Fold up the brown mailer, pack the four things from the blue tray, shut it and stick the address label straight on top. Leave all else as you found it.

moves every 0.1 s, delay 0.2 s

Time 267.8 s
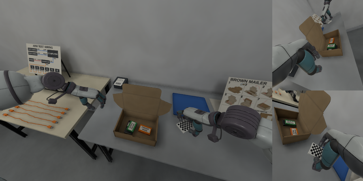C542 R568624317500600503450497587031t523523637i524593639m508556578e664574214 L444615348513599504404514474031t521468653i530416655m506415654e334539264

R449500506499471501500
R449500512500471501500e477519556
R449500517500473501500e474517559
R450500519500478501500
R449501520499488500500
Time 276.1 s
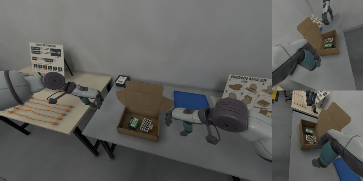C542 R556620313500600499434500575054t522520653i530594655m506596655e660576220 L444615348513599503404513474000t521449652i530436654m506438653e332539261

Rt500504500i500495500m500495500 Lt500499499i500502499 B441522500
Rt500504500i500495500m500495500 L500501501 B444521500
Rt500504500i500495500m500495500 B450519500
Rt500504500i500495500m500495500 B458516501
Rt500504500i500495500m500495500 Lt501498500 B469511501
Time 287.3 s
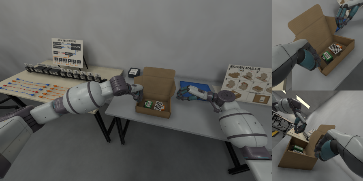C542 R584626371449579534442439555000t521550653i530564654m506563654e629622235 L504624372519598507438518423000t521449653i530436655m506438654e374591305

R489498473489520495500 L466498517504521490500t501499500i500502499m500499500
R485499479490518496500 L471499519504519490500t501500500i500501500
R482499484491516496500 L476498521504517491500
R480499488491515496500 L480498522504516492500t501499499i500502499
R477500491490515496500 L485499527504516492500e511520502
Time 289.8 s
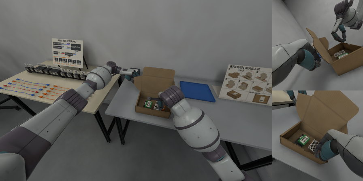C542 R547632358500600500525500597000t521550653i530564654m506563654e605631253 L506624421560579487423562516000t520450653i529435654m506437654e423591332

hold
Li501502499
Li501502500
hold
R499505500
R499512499
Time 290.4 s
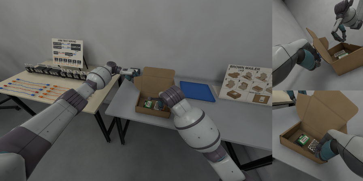C542 R547632357500600500525500597000t521550653i530564654m506563654e606631253 L507624421560579487423562516000t521450653i530435655m506437654e423591332

R499518499 L499501499
R500518500 L497501497i499503499
R500513500 L495501496
Rt501506499i500493499m500498501 L494501496e489501496
L493502490500498499500e478508489
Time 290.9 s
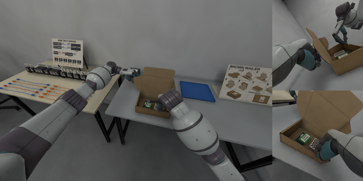C542 R547637358500600500525500597000t521549653i530564654m506562652e605632251 L506624420560579487423562517000t520450653i530436655m506437654e421591331

R500509499 L491501481499496497500i500502499e465518478
L489502471499494494500e456527467
L491503466499492492500e454531460
L497503467499490491500
L504504471499490490500
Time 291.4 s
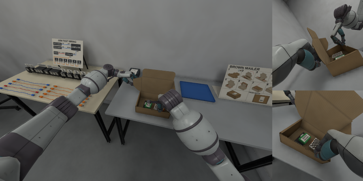C542 R547637358500600500524500597000t520548653i531561655m506560653e606633251 L502624409566575492426566510000t520450653i530436655m506437654e404601319

L512503476499491490500
L518502479500492491500
L524501481500494494500e495517481
L528501482t501498499i500501500e501511490
L531500489e509507499
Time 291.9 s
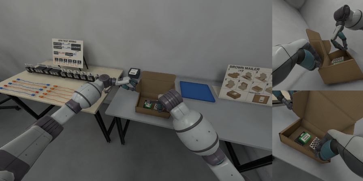C542 R547637358500600500524500597000t520548654i531561655m506560653e606633251 L506625398576566502435576499000t520451653i530437654m506437654e394613303

R500510500 L532501497e516505506
L529501506e520503511
L525501514e522500514
L516500514
hold
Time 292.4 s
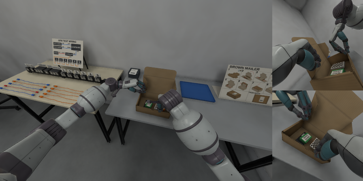C542 R547637358500600500525499597000t520548653i531562655m506560653e605632251 L521625395577564503436577498000t520451652i530436655m506438653e401615306

L495501495
L485500485
L475501486i500502499
L469501495
L467501507e485494495
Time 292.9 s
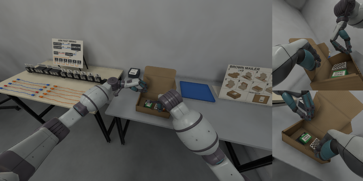C542 R547637358500600500525499597000t520548653i531562655m506560653e605632251 L519624394576564503436576498000t520451652i530436655m506437653e397615303

L468501516e491492502
L472501522500504502500e499486513
L479501523499508506500
L488499518499507507500
hold
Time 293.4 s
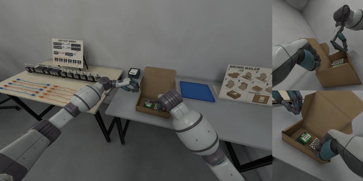C542 R547637358500600500525499597000t520548653i531562655m506560653e605632251 L503625399575566501434576500000t520451652i530436654m506437654e394610307

hold
hold
hold
hold
L500502502
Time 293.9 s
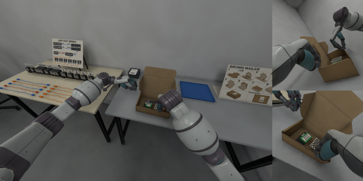C542 R547637358500600500525499597000t520548653i531562655m506560653e605632251 L501624402572569497431572503000t520451652i530436654m506437654e395607309

L500502503
hold
hold
hold
R503489499 L487491499500499502500t501498500i500501500
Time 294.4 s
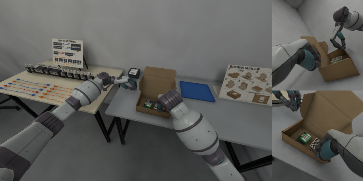C542 R547637358500600500525499597000t520548653i531562655m506560653e605632251 L501625402572569497431572503000t520451652i530436654m506437654e396607309

R508470498500499501500 L476482496499497504500t501505501i500493501m500492501
R516465497502494501500t501503499i499500499m500503500e519486502 L480475496498493508500t501516501i500483501m500481501
R521476494503489502500i499501499m500503500e529487490 L493476495497490511500t501521501i500480501m500484500
R525486495504485503500t501504499i499500499e532489479 L502475496497488513500t500516500i500482499m500484500
R524492496505483504500t502508498i500499499m500499500e532491473 L505477497497488513500m500490500
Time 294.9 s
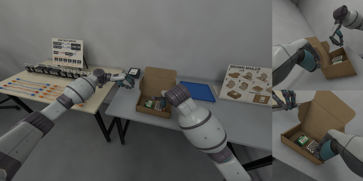C542 R553626356499600502517498599000t520548654i530561654m506563654e613628251 L494616401564577501423564494022t521464654i530421656m506421654e384600307

R523493497505482504500t502509498i500498499 L505476499497488513500i500496499
R522495496505482504500 L504478499496487513500
R522494496506482504500t502505499i500501500m500501500 L505476499497487513500
R523494495506482504500t502502499i500504500 L506476498497488513500e492463512
R523494496505482504500t501501499 L506476498497488513500
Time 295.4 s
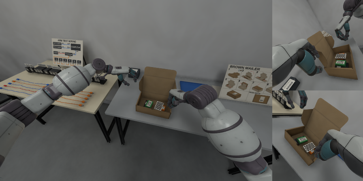C542 R564622354492599510485489598000t520548654i530561654m506563654e628622237 L496604400542590508414543472039t521472653i530412654m506412654e374582310

R523495498505482505500t501502499i501503500 L506477499497488514500
R523494501505482505500t502504499i501502500 L506478500497488514500
R523494503505482504500t502505499i501502500 L507477501497488512500
R522493506505482504500i500502500 L512475503500486506500
R520493509505482504500t501504499i500503500 L519475504504484500500
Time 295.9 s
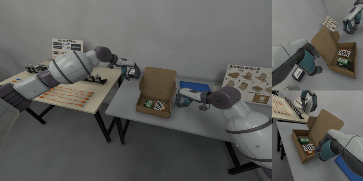C542 R575618354482597515455478587000t520548653i530561654m506563654e639614228 L498592400518598509415520451040t521472653i530412654m506412654e376567318

R518493513505482504500i500503500 L522475505506484496500
R516494516505482504500i500503500 L523475506507484495500e512498510
R513495519505482504500t501503499i500503500 L526478505507484496500
R512494520505483504500i501503500 L529481504506485496500
R511494520505483504500i501503500 L531485504506485496500
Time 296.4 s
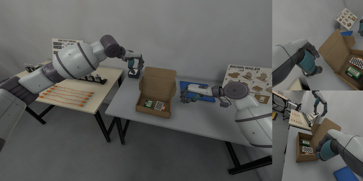C542 R584614360470594516432467565000t519548653i530561654m506563654e641610234 L509579403518596523434529431040t521472653i530412654m506412654e382565323

R510495520505482503500i501503500 L533491502507484496500
R509495521505482503500i500503500 L535498500507484496500
R509495521505482503500i500503500 L536502499507484496500
R509495521505483503500i500503500 L536506499507484496500e543517514
R508495520505484502500i500503500 L537507499507484497500e546516513
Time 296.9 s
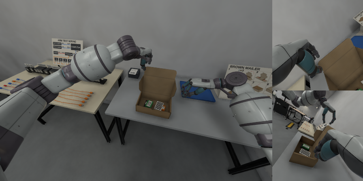C542 R588611371458590514418456536000t519548653i530561654m506563654e634607252 L526574404517591538459541419040t521472653i530412654m506412654e400572331

R505496512503490501500i501503500 L536508499506486497500e546515511
R501499504i501503500 L534507498504489498500
Ri501503500 L521506497503494499500
Rt501503499i500504500 L508501498
Ri500504500 L500501500
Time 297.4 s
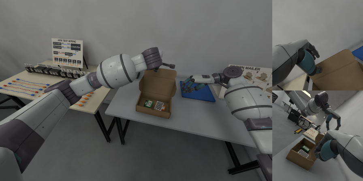C542 R590610376454588511414453521000t519548653i531561654m506563654e630603262 L542577404512587548479550416040t521472653i530412654m506412654e420579336

Ri500504500
Ri500503500
Rt501503499i501503500
R501500500i501503500 L501501499
Ri501503500
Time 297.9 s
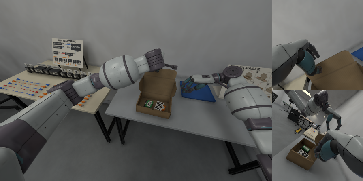C542 R590610376455588511414453521000t519548653i530561654m506563654e630603262 L542577404512586549479550416040t521472653i530412654m506412654e421579336

Ri500504500 L500500499
Ri500504500
Rt501503499i500504500
Ri501504500
Ri501504500 L501508499503501499500
Ri501504500 L502522497510502497500
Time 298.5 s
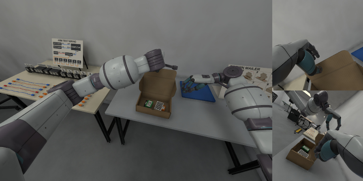C542 R590609376455588511414453522000t519548653i530561654m506563654e630603262 L543577404512586549479550416040t521472653i530412654m506412654e421579336

Ri500504500 L503535496515503496500e485529483
Ri500504500 L504538495518504495500e485532481
Ri500504500 L503530495518503495500e487530481
Ri501504500 L501521495518502495500e491528482
Ri501504500 L500510496518501495500e494523484
